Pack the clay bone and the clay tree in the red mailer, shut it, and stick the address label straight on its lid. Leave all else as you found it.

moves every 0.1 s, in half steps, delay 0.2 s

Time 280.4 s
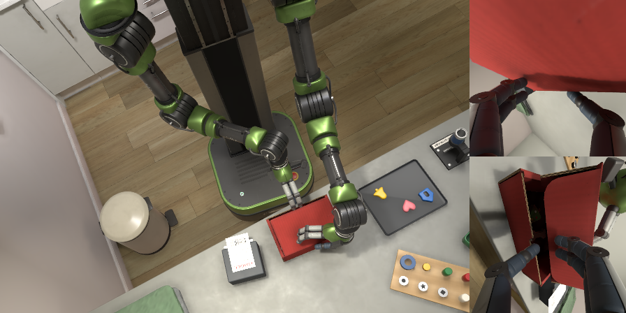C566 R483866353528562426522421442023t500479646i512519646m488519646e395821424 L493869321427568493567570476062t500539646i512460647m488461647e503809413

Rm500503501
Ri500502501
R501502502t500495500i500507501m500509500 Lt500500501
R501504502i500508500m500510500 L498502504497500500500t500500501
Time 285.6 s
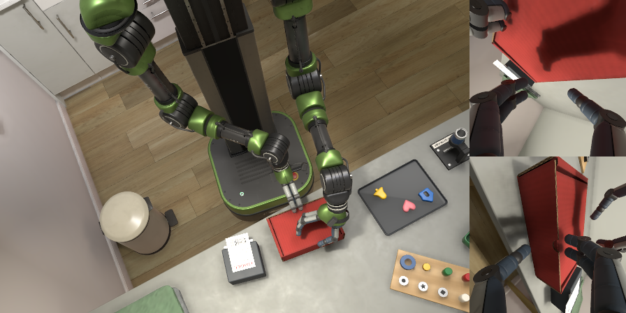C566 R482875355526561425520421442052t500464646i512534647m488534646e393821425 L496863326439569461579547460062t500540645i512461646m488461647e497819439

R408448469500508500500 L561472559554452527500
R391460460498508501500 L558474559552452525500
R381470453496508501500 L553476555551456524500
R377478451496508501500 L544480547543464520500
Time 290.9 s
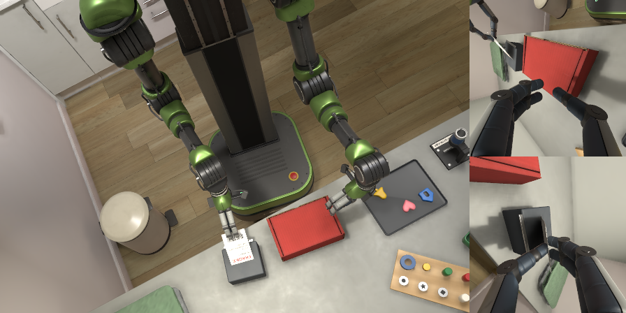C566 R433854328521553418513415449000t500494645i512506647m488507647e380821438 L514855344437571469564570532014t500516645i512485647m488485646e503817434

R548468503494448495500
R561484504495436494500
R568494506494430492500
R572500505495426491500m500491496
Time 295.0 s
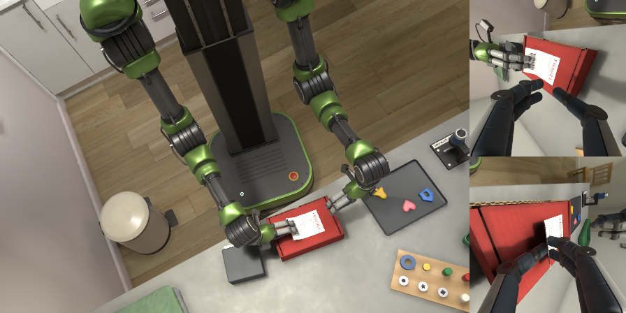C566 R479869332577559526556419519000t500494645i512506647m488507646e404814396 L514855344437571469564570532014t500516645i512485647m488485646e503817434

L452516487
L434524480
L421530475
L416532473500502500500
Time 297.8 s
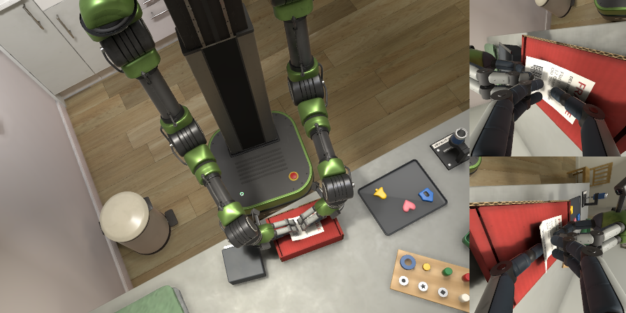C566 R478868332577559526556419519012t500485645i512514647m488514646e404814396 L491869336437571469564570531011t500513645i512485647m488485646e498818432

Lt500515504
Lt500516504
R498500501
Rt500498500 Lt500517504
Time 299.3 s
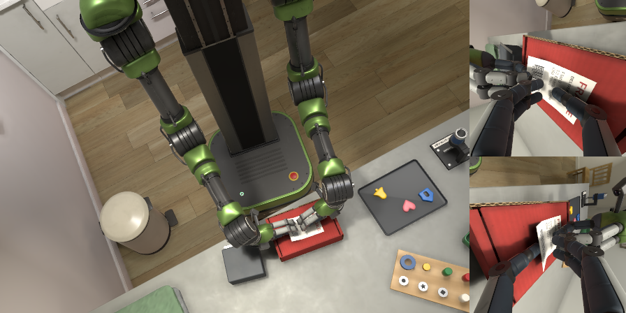C566 R477868332577559526556419519015t500482647i512515647m488515646e403814396 L491869336437571469564570531013t500515645i512485647m488485646e498818432

R471494489 L501510504
R466494488t500503498 Lt500520505
R463494488
R466496488t500503498
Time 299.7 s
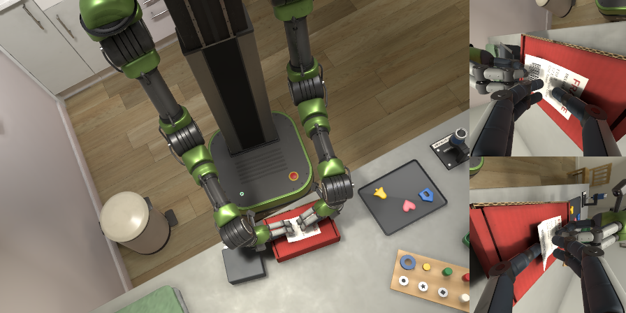C566 R474868330577559526556419519015t500483646i512515647m488515646e402815396 L491869336437571469564570531013t500515645i512485647m488485646e498818432

R474498492t500500501
R486500495t500499501
hold
Rt500499500
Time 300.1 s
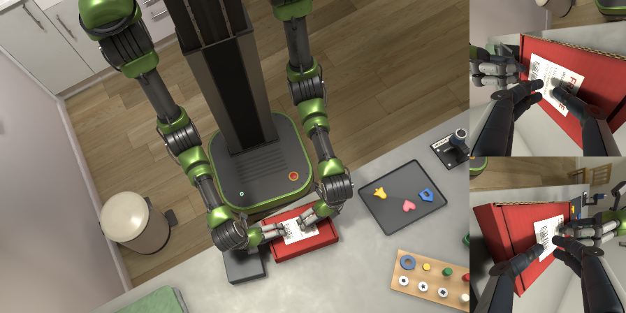C566 R468867329577559526556419519013t500485645i512515647m488515646e400815396 L491869335437571469564570531014t500516646i512485647m488485646e498817432

Lt500520504
hold
R501500502
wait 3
R504500502
hold
hold
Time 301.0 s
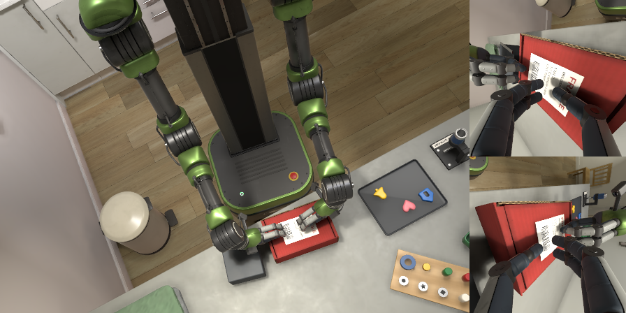C566 R469867328577559526556419519014t500484646i512515647m488515646e400815396 L491869335437571469564570531014t500516646i512485647m488485646e498817432

hold
R500494500 L502508506
R500488500 L502502506
R501480502 L502492506t500520504
R502474503 L502484506
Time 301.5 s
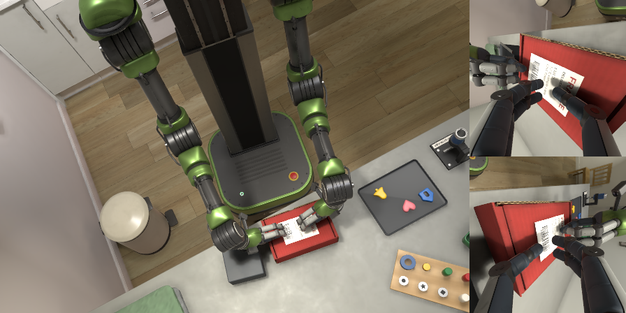C566 R469867328577559526556419519014t500484646i512515647m488515646e401815396 L491869336437571469564570531014t500516646i512485647m488485646e498817432

R509474505498500504500 L502480506501502502500
R519478508499502508500 L504480505t500512501
R531490511495502514500 L508486504500506503500t500506500
R539500515495502516500 L511492504500508503500t500500499
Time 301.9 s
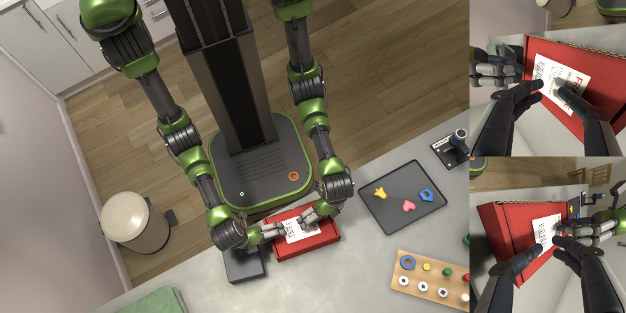C566 R470863329576560525557420519014t500484646i512515647m488515646e401815397 L491866336437571470564570531026t500529649i512485647m488485646e498818432

R537512515495502516500 L510502503t500491498
R530520512495502514500 L507510502498506501500t500486497
R516528508 L504518502t500487498
R506530505 L501522502
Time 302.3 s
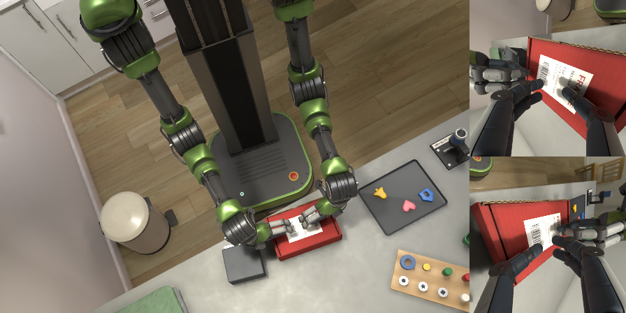C566 R476864331570567523564426520014t500484646i512515647m488515646e405814397 L493865336435570472564571529025t500527647i512485647m488485646e499817431

R500528503 L498522501t500496499
R498522501 L498520501
R498514501 L498514501
R500510503
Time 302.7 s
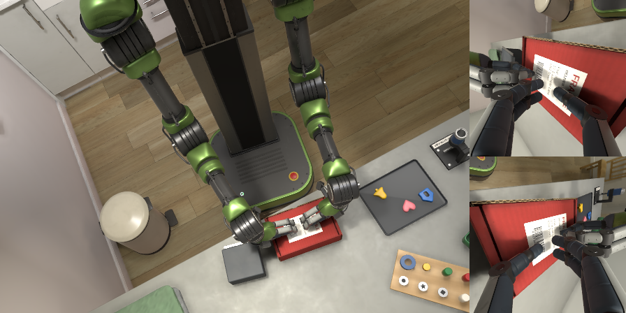C566 R477869331569569522566428521013t500484645i512515647m488515646e405814397 L493869336434570472564571527014t500516645i512485647m488485646e499817431

hold
R501504502t500495502 L498502501t500504502
R501496502 L497494502t500505503
R501486502t500493502 L497486502t500506503
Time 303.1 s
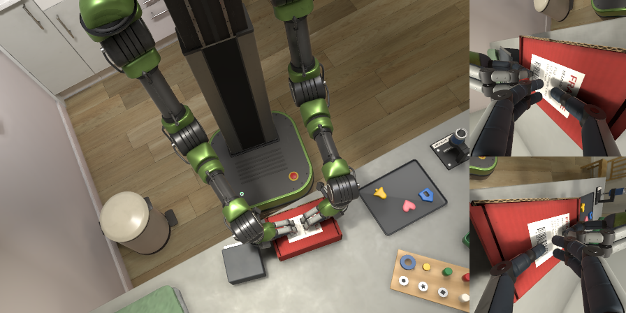C566 R477870331569569521566428521010t500488644i512515647m488515646e405814397 L493870336434570472565571527010t500513644i512485647m488485646e499817431

R501474502500500500500t500493502 L498474501
R500466503t500494502 L498466501t500504501
R498466504t500500501 L498466501t500501500
R498474504t500502499 L498474504t500498499
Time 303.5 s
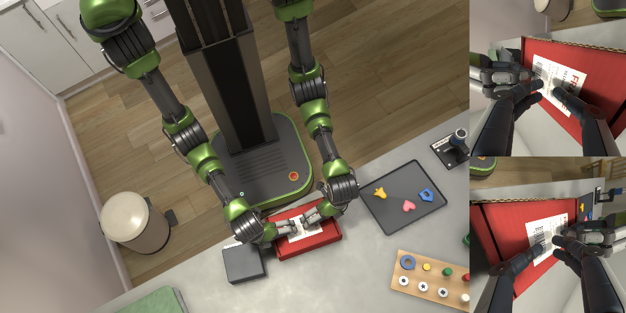C566 R477867331569569522566428520016t500482646i512515647m488515646e405814397 L493867336434570472564571528016t500518646i512485647m488485646e499817431

R498484501t500503499
hold
L500498500
L500498500
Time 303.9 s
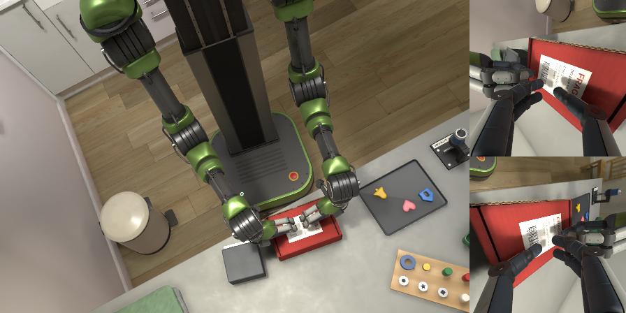C566 R477863331569569522566428521015t500483646i512515647m488515646e405814397 L493863336434570472564571528014t500517646i512485647m488485646e499817431

hold
hold
hold
hold
R497498502
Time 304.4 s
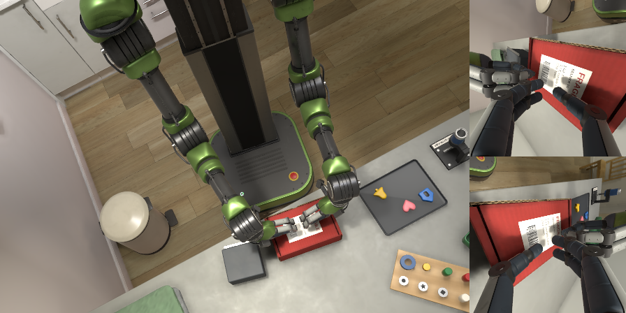C566 R477863331569569522566428521014t500484646i512515647m488515646e405814397 L493863336434570472564571527014t500516646i512485647m488485646e499817431

hold
R497498502
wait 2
R490492500500502500500t500492500i500508500m500508500 L506492505t500508500i500491500m500492500
R479484499500504497500t500484500i500516500m500516500 L517484509500500503500t500516500i500484500m500484500
R461472495501506494500t500486500 L533472517498498504500
R445462491502508493500 L548460523498498507500
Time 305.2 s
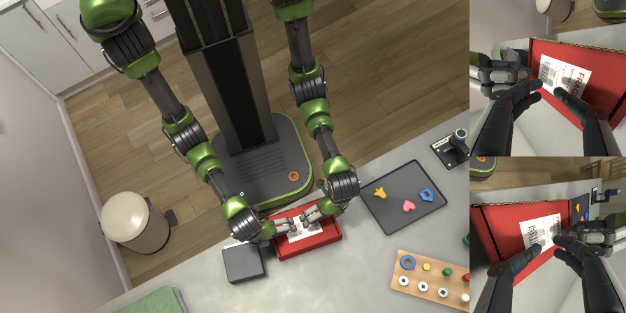C566 R476862331569569521566428520028t500476646i512521647m488521647e404815397 L494862337434570472564572527028t500523646i512478647m488478647e499817431

R431452490501512492500 L562452528496496508500
R425446487503514490500 L569446530496496508500
R425446487503514490500 L570446532496496508500
R430448488503512490500 L565450528496498508500
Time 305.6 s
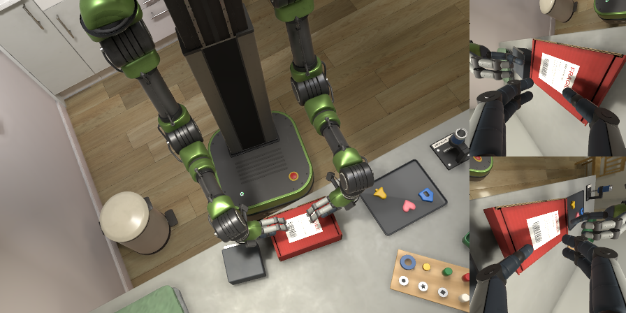C566 R465855329574566517564425515045t500468646i512531647m488531647e399816400 L504855341432566469560575527046t500532646i512470647m488469646e502818433

R445460491502508493500 L551460524498498507500
R461472495501506494500 L536470518
R478484497 L520482510498500504500
hold
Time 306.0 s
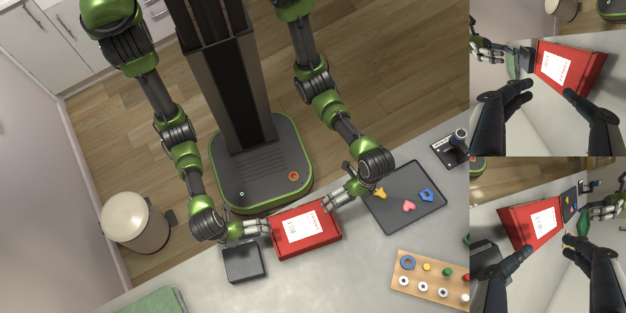C566 R455848327577562513561421510045t500468646i512531647m488531647e395817401 L513848345430563467557578527046t500532646i512469647m488469646e505817434

hold
L498498501500500500500
hold
hold
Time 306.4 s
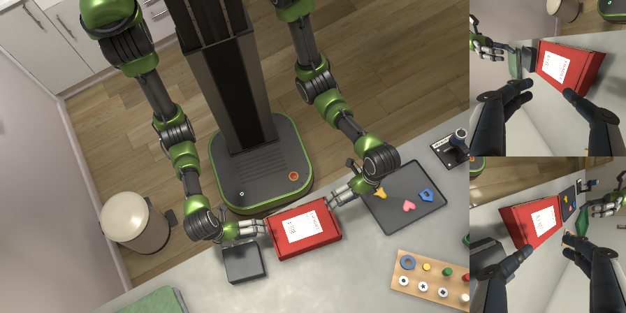C566 R454847326578561513561421510045t500468646i512531647m488531647e395817401 L515847345429562467556579526046t500532646i512469647m488469646e505817434

hold
hold
hold
L500500503
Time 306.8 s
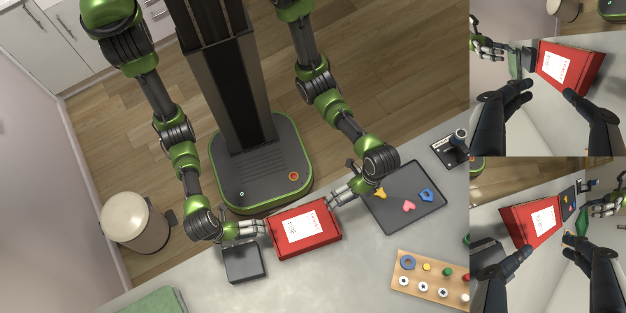C566 R454847326578561513561421510045t500468646i512531647m488531647e395817401 L515847345429562467556578526046t500532646i512469647m488469646e505817434

hold
hold
hold
hold
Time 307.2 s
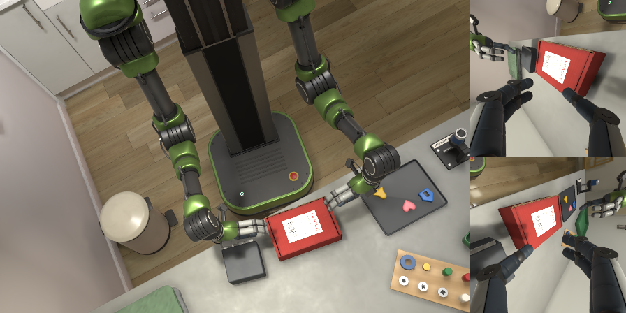C566 R454847326578561513561421510045t500468646i512531647m488531647e395817401 L515847345429562467556578526046t500532646i512469647m488469646e505817434

done
